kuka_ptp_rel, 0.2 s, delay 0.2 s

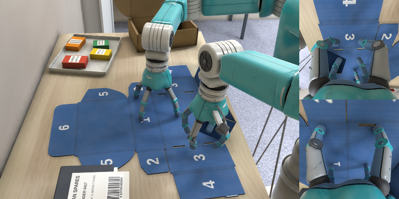R joints 83 39 -65 86 84 -93 -69, 517 -129 13, 0 0 -100, -66 75 0, 126, tips 0 -71 123, 72 0 123, 0 72 123, -72 0 123. L joints 106 40 -88 99 -80 76 118, 454 66 54, 7 -2 -100, 78 63 4, 59, tips 0 36 123, 36 0 123, 0 -36 123, -36 0 123. Torso joints 307. Base. Camera 698 552 573, -18 -77 -61, -97 23 0

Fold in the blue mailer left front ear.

R: GRIP(114.6)
L: PTP_REL {A1 0.24, A2 -0.58, A3 0.16, A4 0.12, A5 0.06, A6 0.06, A7 0.75}
L: GRIP(59.6)
